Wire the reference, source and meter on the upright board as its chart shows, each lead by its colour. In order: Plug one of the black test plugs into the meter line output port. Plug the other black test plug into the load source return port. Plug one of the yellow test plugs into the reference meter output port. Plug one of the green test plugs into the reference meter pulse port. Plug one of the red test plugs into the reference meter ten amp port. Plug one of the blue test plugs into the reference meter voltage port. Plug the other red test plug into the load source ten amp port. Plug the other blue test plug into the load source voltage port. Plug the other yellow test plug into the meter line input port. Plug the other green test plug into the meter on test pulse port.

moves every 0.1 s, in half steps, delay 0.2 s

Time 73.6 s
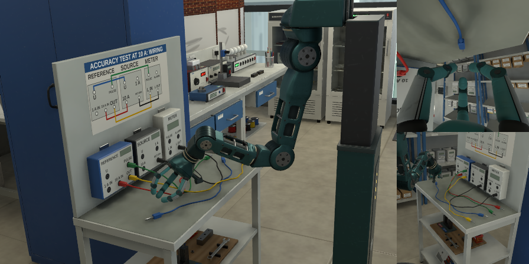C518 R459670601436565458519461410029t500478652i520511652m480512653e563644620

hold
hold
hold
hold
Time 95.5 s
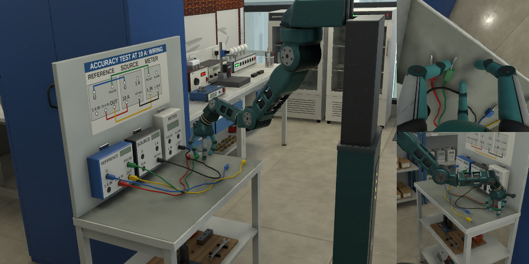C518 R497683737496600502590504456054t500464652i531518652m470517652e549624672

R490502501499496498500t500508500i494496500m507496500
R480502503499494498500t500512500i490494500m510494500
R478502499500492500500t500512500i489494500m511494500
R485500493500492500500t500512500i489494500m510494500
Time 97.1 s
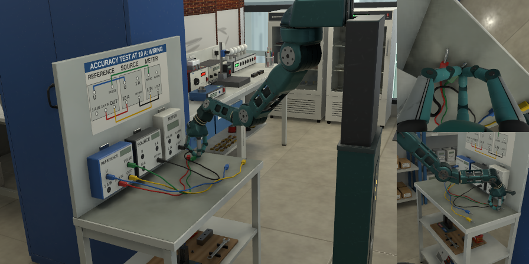C518 R490683734497600501593503464012t500483651i511506650m488507650e545622672

Rt500511496i489494494m511493494
Rt500507497i498499499m508495496
Rt500504499i502501501m502499499
Rt500501500i505503503m499500501
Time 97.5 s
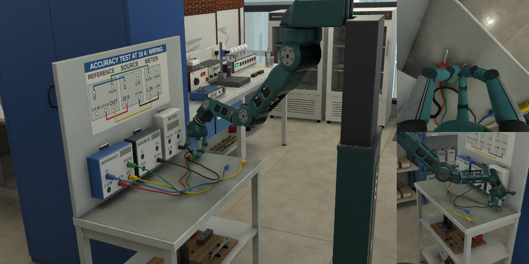C518 R490683734497600501593503464003t500485650i505503647m491505649e545621673

hold
hold
R520500502500498500500
R537500504500496500500t500501500i502501501m499500500
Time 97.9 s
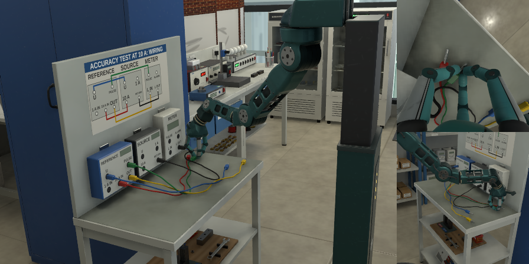C518 R491683734497600501593503464008t500485651i509505649m490506650e545621673

R546500503500494500500
R549500500499494498500i502501502m498501501
R553500494499494498500t500500501i502501501
R553500488500494500500i502501501m498501501
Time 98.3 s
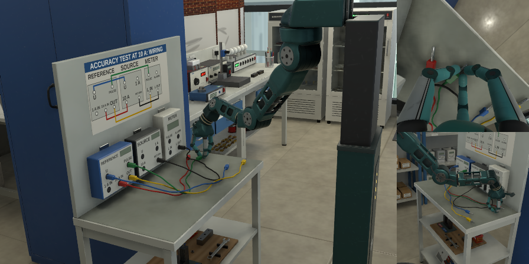C518 R500683735497600501595503468010t500485651i511506650m489506650e551625671

R552502486500494500500
R553502483500492500500m499501501
R553502483497492499500i501501501
R553502483497494499500t500499500
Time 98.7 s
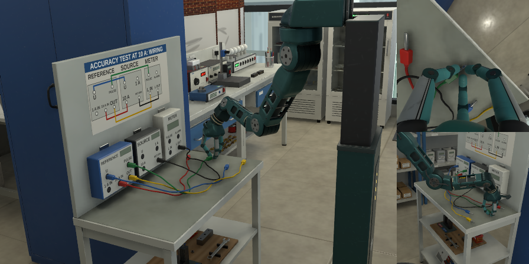C518 R511683732497600502596504473013t500484652i512507651m488507651e558631666

R547502483500494500500t500500499
R540502486
R523500492499498498500t500501500
R508500497
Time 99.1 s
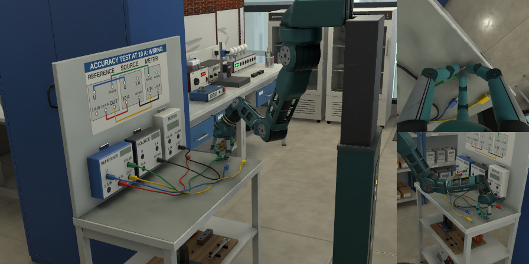C518 R522684728497600501597504477014t500483652i513508652m487508652e564635662

hold
hold
R499484503
R497470503t500495501i505503501m495503501
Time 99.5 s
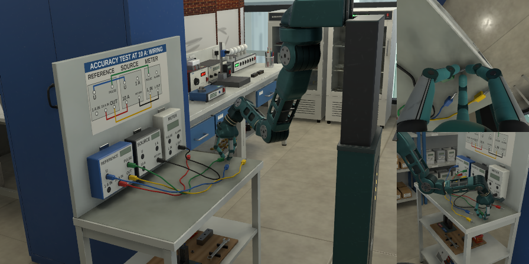C518 R523683728498600501597502478014t500484652i513508652m487508652e564635662

R480472509500502500500t500485501i514508501m486508501
R457482517500506500500t500479500i519511500m481511500
R435488527500510500500t500482499i516509500m484509500
R420494532500512500500t500490499m490506500
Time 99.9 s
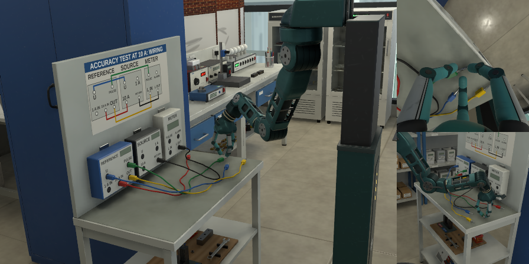C518 R518678730497600501597503475038t500471653i523514653m477513653e561633665

R416496534500514500500
R418496531501514502500i502501500m498501500
R426498526501512502500
R439502519503510501500
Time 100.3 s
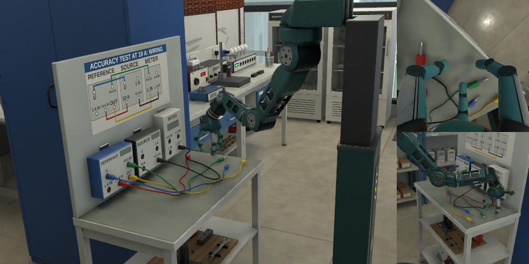C518 R501677737498600500594502466060t500461652i533519653m467519653e550624673

R448508514503508501500
R457510509500506500500
R474506505500504500500
hold
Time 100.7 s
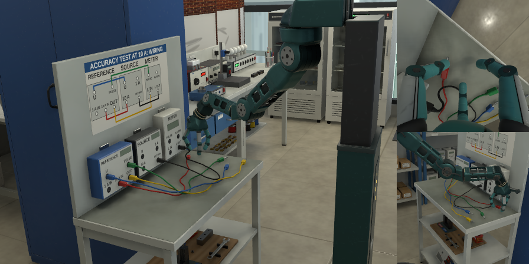C518 R489679741498600500592502460060t500461652i533519653m467519653e542614678

hold
R500498500
hold
R500502500
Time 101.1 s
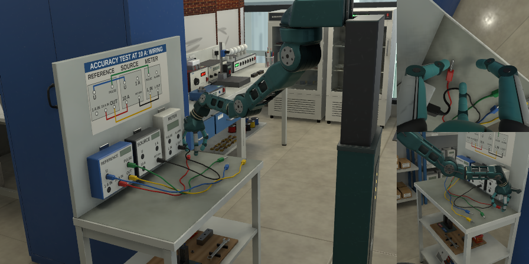C518 R488679741498600501591502459060t500461652i533519653m467519653e541614679

R497514499
R496524499
R497522499
R504516494
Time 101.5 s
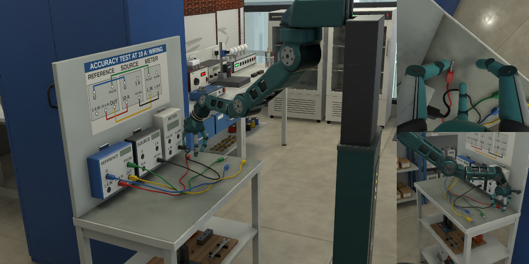C518 R487682741498600501591502459060t500461652i533519653m467519653e541613679

R511508488
R515502482
R519502481
R519502483
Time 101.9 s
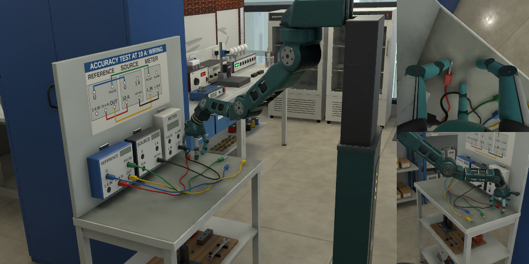C518 R489683739498600501591503459060t500461652i533519653m467519653e543617676

R513502489
R505502496500500500500
hold
hold
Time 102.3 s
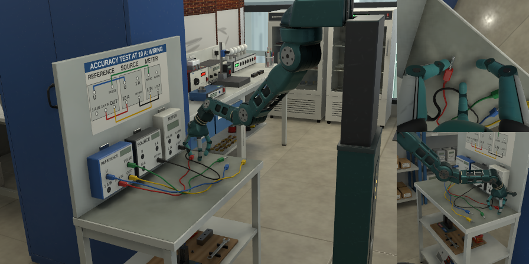C518 R492683736497600501591503459060t500461652i533519652m467519652e545621673

R504502499500498500500t500506500i495497500m505497500
R508502497t500511500i490494500m510494500
R511502496500498500500t500512500i490494500m510494500
R513502495500496500500t500512500i490494500m510494500
R517502494t500512500i489494500m510494500
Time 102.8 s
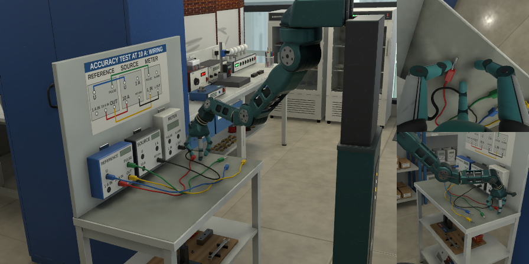C518 R493683736498600501592503461043t500471653i526515653m474515652e546622673

R521502493500498500500t500512500i490494500m510494500
R521502493499498498500t500511500i490494500m510494500
R521502495499496498500t500504498i495497498m505497498
R522502496t500513492i484491490m516491490
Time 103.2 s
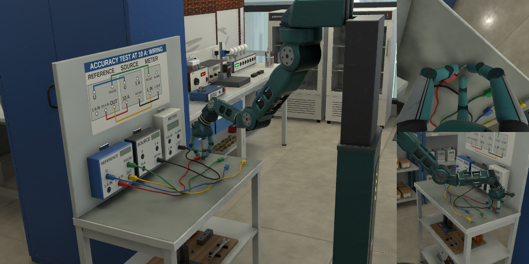C518 R498683734498600501593502463014t500485653i513508653m487508653e549625671

R521502495500498500500t500518489i479488484m521488484
R520500495500496500500t500510494i489493492m511494492
R520500495t500505498m507496496
R518502498497498499500t500505497i492495495m508496495
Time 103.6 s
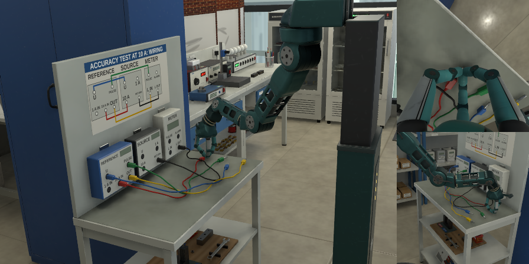C518 R502684733498600501594502465000t500492648i506503647m494503647e552627669

R516502498499498498500t500506497i491495494m509495494
R515502501500496500500i490494494
R515502499500496500500t500492504i504502505m492505505
R513502500
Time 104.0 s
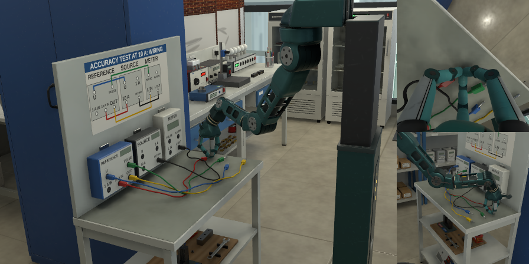C518 R506684733498600501595502467000t500491648i506504648m494504647e554629668

R508502499499498498500t500503499i495497497m505497498
R507500502500496500500t500510496i490494493m512493494
R507500502500496500500t500512495i489494492m514492492
R505500502t500507497i493496496m509495495
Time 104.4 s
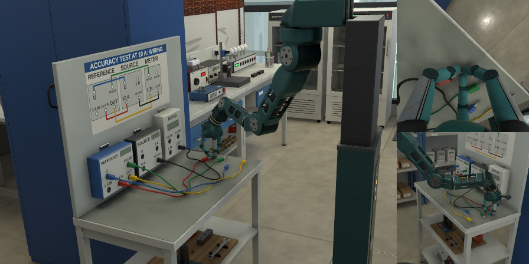C518 R508684733499600501595502469000t500490650i505503648m493504649e555629668

R505500502499498498500t500506497m509495494
R506500504t500496503i505503504m494503503
R506500506t500501500i498499500m503498499
R506500506t500509495i488493492m513493492
